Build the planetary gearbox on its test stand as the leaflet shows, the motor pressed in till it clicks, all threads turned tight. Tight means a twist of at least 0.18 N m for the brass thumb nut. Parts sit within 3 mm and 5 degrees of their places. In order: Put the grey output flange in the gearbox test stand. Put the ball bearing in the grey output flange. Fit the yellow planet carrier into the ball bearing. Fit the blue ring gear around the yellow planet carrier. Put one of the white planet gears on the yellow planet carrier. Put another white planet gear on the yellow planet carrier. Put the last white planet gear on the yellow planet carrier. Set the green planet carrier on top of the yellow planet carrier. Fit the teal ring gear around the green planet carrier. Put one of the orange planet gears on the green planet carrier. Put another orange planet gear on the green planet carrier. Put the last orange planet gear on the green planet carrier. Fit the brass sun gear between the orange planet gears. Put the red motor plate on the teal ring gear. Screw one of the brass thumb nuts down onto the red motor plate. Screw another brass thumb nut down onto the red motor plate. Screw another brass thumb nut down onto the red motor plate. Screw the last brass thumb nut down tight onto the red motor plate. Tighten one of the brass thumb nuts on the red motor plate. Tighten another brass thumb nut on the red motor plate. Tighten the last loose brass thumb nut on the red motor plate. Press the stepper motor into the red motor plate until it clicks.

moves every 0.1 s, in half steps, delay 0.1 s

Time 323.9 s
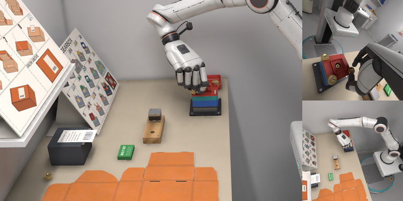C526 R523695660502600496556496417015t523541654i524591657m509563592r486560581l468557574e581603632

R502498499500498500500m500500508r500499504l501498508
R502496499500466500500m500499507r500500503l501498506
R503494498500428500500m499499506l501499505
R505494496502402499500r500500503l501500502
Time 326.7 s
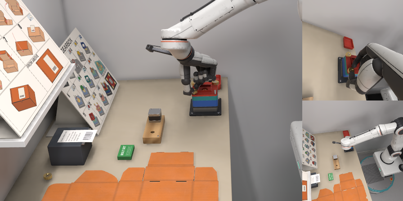C526 R524694660502600504566496575006t524546655i525585656m509563595r486558585l469558576e599585607

R497504500496616498500t501510496i501492496m500501497r499501497l500501498
R497504500497618500500i502491496m500500497l500501498
R498504501497618500500t502510496m500500498r500502498l500501498
R498504501497618500500
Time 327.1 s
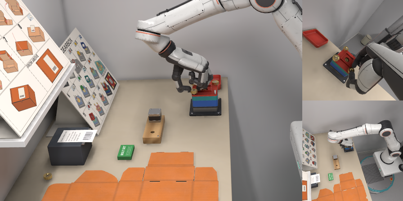C526 R524694660504600501600496497007t524546655i525585657m509563591r485559582l469559574e580598618

R500504503498614501500
R500504503497606502500
R501502504497588502500t501506498i501494498m500500499r500500499
R502500503497546502500t500501500i500499500m500500499r500500499
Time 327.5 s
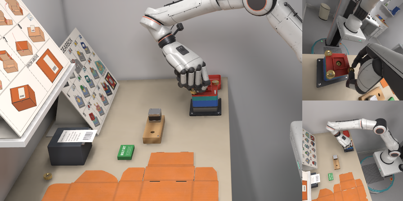C526 R523694660504600497566495425007t525546654i526585656m509563590r486561581l469560573e579603630

R504500502498498504500t500499500i500501500m500500501r500500501
R504498499498448504500t500498500i500502500m500500501r500500501
R503494498500414503500t500497500i500503500
R503494498502396499500t500495500i499506500m500499502r500499502l500499502
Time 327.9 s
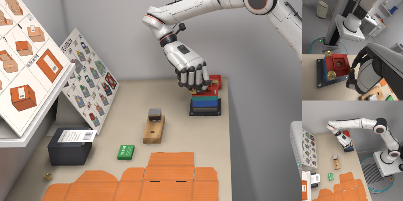C526 R523694660502600496575496434009t525545655i526586657m509563591r486560581l469560573e580603631

R505498496502386499500t500497500m500499507r500500504l500500504
R503498498502382499500m500500508r500500506l500499505
R504496499503382498500m500500509r500499506l501497507
R504496502503384498500m500499508r500500505l502497505
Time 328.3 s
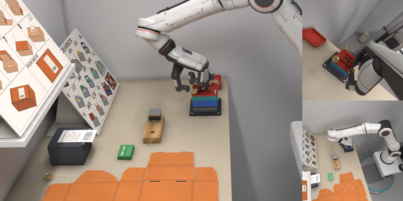C526 R524694660503600499599497514015t524541655i525592657m509563598r486560586l468558578e580598619

R503498500503382500500m500499506r500500503l501499503
R503496500503386500500m500500503r500500503l501500502
R503496500503390500500l500500502
R501498502503398500500m500500501r500499502
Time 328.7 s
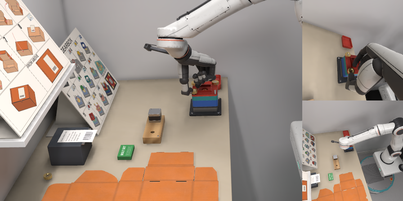C526 R524694661503600503553496585014t524541655i525592657m509562605r486559591l470556582e597587608

R503500500501402502500r500499501l500499502
R503500500500406503500t500504500i500496500r500498502
R503502500501410504500t500505500i500495500
R501502502501412504500i500495500
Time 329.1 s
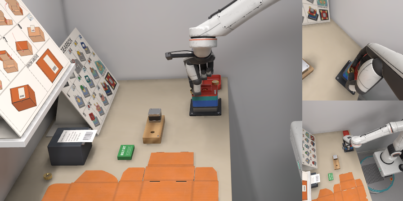C526 R524695662501600504482497598011t524543655i525590657m509561605r486558593l469555585e618580602

R501500502501434504500t500498500i501495500
R501498502501470504500t500500499i501498498m500500499l501500499
R502498499500512503500t500502499i501498498m500500497r500500497l501501497
R502498499498554501500t500504499i500496498m500500496r500500496l501501496
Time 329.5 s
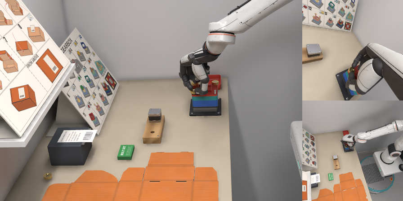C526 R524695662499600504448496585008t525544654i526586656m509561605r486557594l470555584e629579600

R502500499501580502500m500500496r500500496
R500502497502590499500m500500496r500501496l500501497
R500502497499594498500t501504499m500500496
R499502498499598498500t501506498i501496498m500500496r500501497l500501497
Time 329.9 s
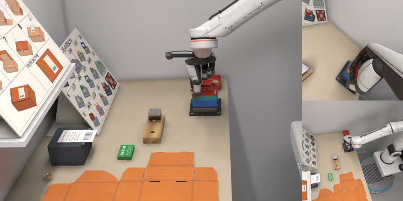C526 R524694661500600504504496600007t524545654i525585656m509562600r486558588l470557580e618580602

R498502497500602497500t501507498i501495499m500501497r499501497
R498502497499606498500i501495498m500501497r499501497l500501497
R499504498499612498500t502508497i501494497m500501497r499501497
R497504500496616498500t502509497i501492497m500501497r500501497l501501498
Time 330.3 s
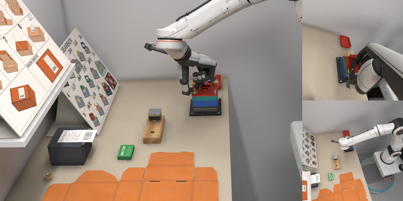C526 R524694660502600504573496568007t523545655i526585656m509563595r486559585l469558577e596587607

R497504500496618498500m500501497r500501497l501500498
R497504500497620500500t503510496m500500497r500501497l501500498
R498504501497618500500i502491496m500500497r500501497l500501498
R498504501497616502500
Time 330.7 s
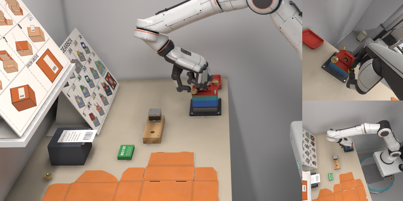C526 R524694660504600500599496485007t523546655i525585657m509563591r486560581l469558574e579599619

R500504503497610502500
R500504503497602502500t502509497i501492497r500501499l500500499
R501502502497568502500t501504499i500497499l501500500
R503502500497528502500t500499500i500501500r500500501l500500501
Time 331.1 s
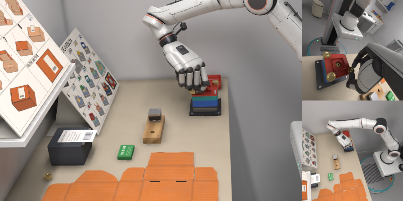C526 R523694660504600497560495420007t523546655i526585657m509563590r486560580l469559573e579603631

R503500500r500499501l500500501
R503500500500500503500t500498500i500503500
Rt500497500
Rt500496500i499505500
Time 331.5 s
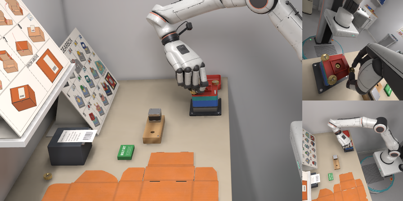C526 R523695660502600496556495417010t523544655i526587656m509563590r486560581l468559573e581603632

Rt501498500i499504500m500499506r500499503l501498503
Rm500499508r500499505l501499504
R502498499500472500500m500500508r500499505l501497507
R503496498500430500500m500500508r500496505l500499505
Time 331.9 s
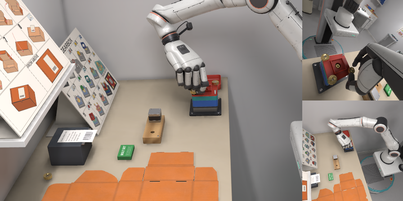C526 R523695660502600496558495418014t524541655i525591657m509562596r486559585l469558577e581603632

R502494496500404500500m499499507r500497505l500500504
R503496498502392499500m499499506r500498504l501500502
R506498498503384498500l501500502
R505496496503380498500r500501502
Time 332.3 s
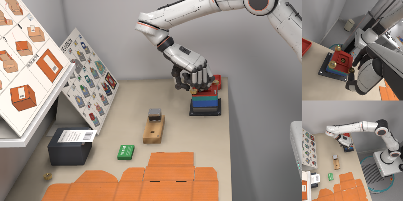C526 R523694660503600498598497478014t524541655i525592657m509561605r486555591l469557582e578602625

R504496499503382498500r500501502l500499502
R503496500503382498500
R501496502503382500500r499501502
R503496500503386500500l501500501
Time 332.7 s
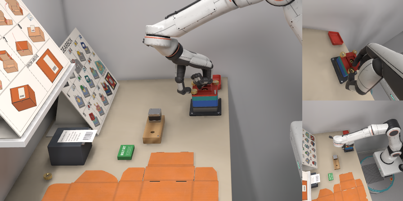C526 R524694660504600501578496562014t524541655i525592657m508561605r486556593l469556584e588591611

R504496502503394500500r500501501
R501500502501400502500
R501500502501404502500
R503500500502406503500t500505500i500495500
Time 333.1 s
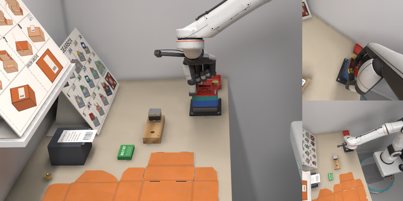C526 R524695661502600503511497599014t524541655i525592657m508561605r486557594l470556585e610582604

R502500499501410504500
R502500499500418503500i500495500
R501498502501446504500t500498500i500498500
R501498502501484504500t500500499i500497498m500501499r500500499l500500499
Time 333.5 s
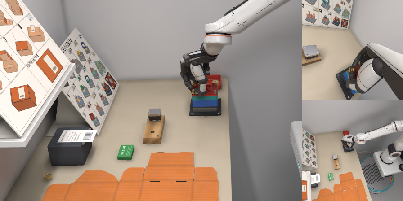C526 R524695661500600504450497586008t524545655i525588657m508561605r486557594l470556585e627579600

R503500500500530503500t501501499i501497498m500501497r500500497l500500497
R502500499500568500500t501504499i501495498m500500496r500500496l500500496
R499498498500584500500m500500496r500500496
R498500497502590499500m500500496r500501496l500501497
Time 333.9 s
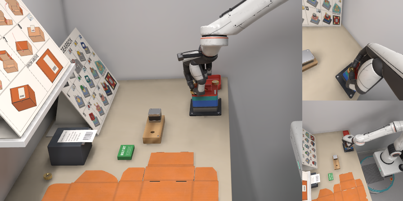C526 R524695661499600504477496597006t525546654i526585656m509562601r486557591l470556582e625579601

R500502497502594499500t500504499i500497499
R499502498500600497500t500505498i500496498m500500497r499501497l501501497
R499502498498604497500t501506498i501495498m500501497r499501497
R498502497498608497500i501495498m500501497r499501497l500501497
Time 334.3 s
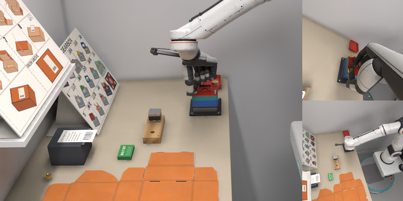C526 R525695661501600504548496588006t524546654i525585656m509562597r486558587l470557578e605583605

R499502498499614498500t502507497i501494498m500501497r500501497
R497504500499616498500t502508497i501493497m500500497r500501497l500501498
R497504500497618500500t501509497i501492497m500500497r500501497l501500498
R498504501496616501500
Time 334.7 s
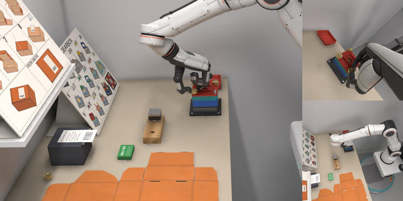C526 R524695660504600502598496521006t524546655i525585656m509563593r486559583l469558575e584594614

R498504501496616501500t501510496i501491496m500501498r500502498l500501498
R497504502498616501500
R500504503498610501500m500501498r500501498l500501498
R500502503497590502500t501506498i501494498r500500499l500500499
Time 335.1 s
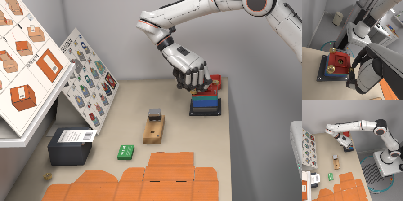C526 R523695659504600498579496439007t524546655i525585656m509564591r486561581l469559573e578603627

R501502502497550502500t500502500i500499500m500500501r500499500l500500501
R503500500498502504500t500499500i500501500r500500501
R504498499500450503500t500498500i500502500r500500501
R504496499500412503500t500497500i500503500
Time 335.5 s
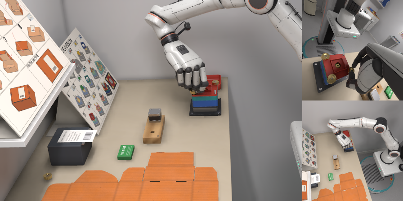C526 R523695660503600496563495422007t524546655i525585657m509564591r486560581l468559574e580603632

R502494496500394500500t500495500i499505500m500499502r500499502l501499501
R505496496502384499500t500497500i499505500m500498507r499500504l500499502
R504498499503382498500m500498510r499500506l501497505
R504498499503382498500i500501500m500500508r500499506l501499504
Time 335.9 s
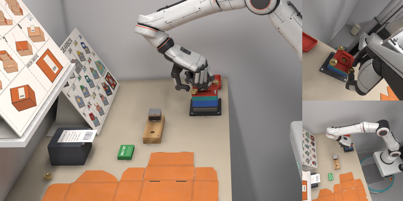C526 R524694660503600498600497492014t524541655i524591657m509562596r486560584l468558575e579600622

R503496500502382499500m500500506r500500505l502497505
R503496500502384499500r500500503l501498504
R504496502503388500500m500500503r500500503l501498504
R503496500503390500500
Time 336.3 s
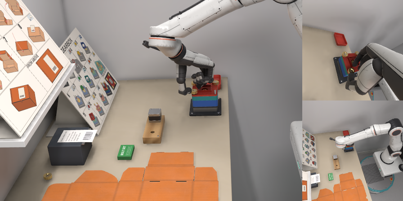C526 R524694661503600501570497572014t524541655i525592657m509562604r486559590l470555582e591589610

R503498500503396500500r500499502l500501502
R501500502501402502500m500500501
R501500502500406503500t500504500i500496500r500498502
R503500500501410504500t500505500i500495500
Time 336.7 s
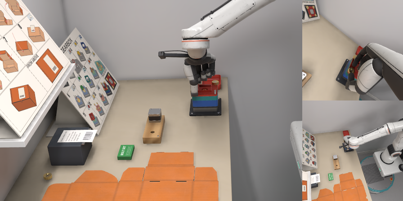C526 R524695661502600503500497600014t524541655i525592657m509562605r486558592l469555584e613581603

R502502499501412504500i500495500
R501500502501434504500t500498500i501495500
R501498502501468504500t500500499i500498499m500500499r500500499
R502498499500512503500t500502498i500498498m500500497r500500497l501500498
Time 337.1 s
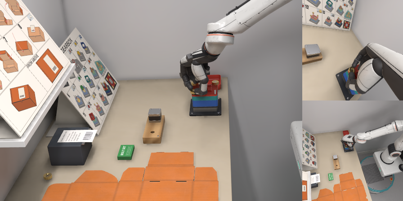C526 R524695662499600504447496585009t524544655i525586657m509561605r486557594l469556584e628579600

R502498499501554502500t500505499i500496498m500500496r500500496l501501496
R502500499500580500500m500500496r500500496
R500502497500590500500m500500496r500501497l500501497
R500502497500592497500t501504499r500501497
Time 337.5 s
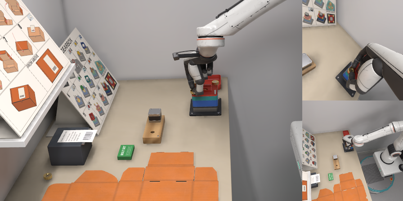C526 R524695661499600504487496599007t524545654i525585656m509562601r486557589l470556581e623580601

R500502497500596497500m500501497r500501497l500500498
R499504498499602498500t502506497i501496498m500501497r500501497l501500498
R499504498499606498500t502507497i501495498m500501497r500501497l501501498
R497504500498612497500t502508497i501494498m500500497r500501497l501501498
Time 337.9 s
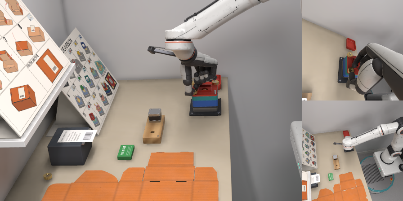C526 R525695660501600504558496582007t524545655i525585656m509563597r486558586l470557578e602584606

R497504500496616498500m500500497l500501498
R497504500497618500500t502509496i501493497m500500497r499501497l500501498
R497504500497616500500m500501497l500501498
R497504502497618500500t502510496i501492497r499501497l500501498
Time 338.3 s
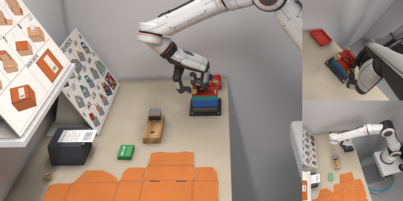C526 R524695660504600501600496508007t524545655i525585656m509563593r486559583l469559575e582596616

R497504502496618501500
R500504503497610502500m500500498r500502498l500500498
R500504503497602502500t502509497i501493497r500501499
R501502502497568502500t501504499i501497499m500500499l501500500
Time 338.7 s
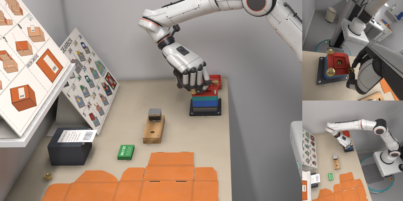C526 R523695660504600498572496431007t523545655i525585656m509564590r485561580l469559573e578604629

R503500500498526504500t500499500i500501500m500500501r500499501l500500501
R504498499500470503500
R504496499500424503500t500498500i499502500
R503496498498398501500t500497500i499503500
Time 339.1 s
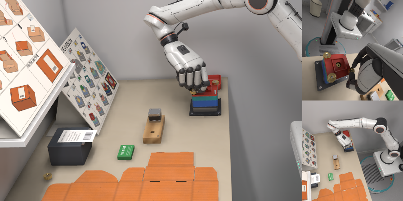C526 R523695660503600497569496428008t523545655i525586656m509564591r486560581l468559574e580603631

R503496498500386500500i499505500m500499506r500499503l501500502
R503498498502382499500t501498500m500500508r500496505l502496505
R504496499503380498500m500500509r500498509l501498505
R504496499503382498500i500501500m500499508l502496505
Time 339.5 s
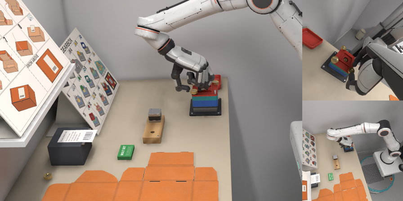C526 R524695660503600499600497505013t524542655i525591656m509563597r486557585l469557577e579599620

R503496500503382500500r500501505l501498504
R503496500503384500500m500500503r500500503l501499504
R503496500503388500500m500500502r500500503
R501498502503394500500
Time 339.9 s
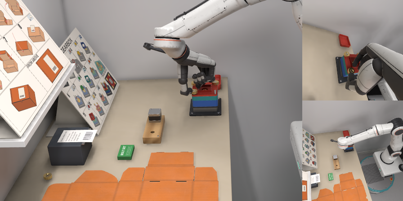C526 R524694661503600502560496580014t524541655i525591657m509562604r486557592l470555583e595588608

R501500502501400502500l500501502
R501500502501404502500t500502500i500498500
R503500500501408502500t500505500i500495500
R503500500501412504500
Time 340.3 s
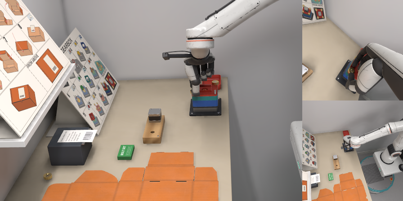C526 R524695661502600504489496599012t524542655i525591657m509562605r486557594l469556585e616581603

R501500502501420504500i501495500
R501498502501452504500t500498500i500499500
Rt500501498i500497498m500500499r500500498l501500498
Rm500500496r500500496l501500497
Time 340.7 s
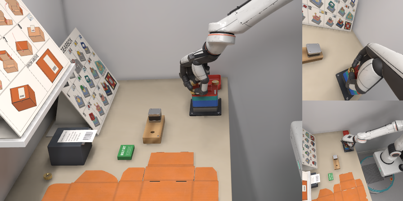C526 R524695662499600504446496584008t525544655i525587657m509562605r486557594l469556585e629579600

Rt500504499i501496498r500500496l501500496
Rm500500495r500500496l501500496
Rm500500495r500500496l501501496
R502500499500508500500r500501496
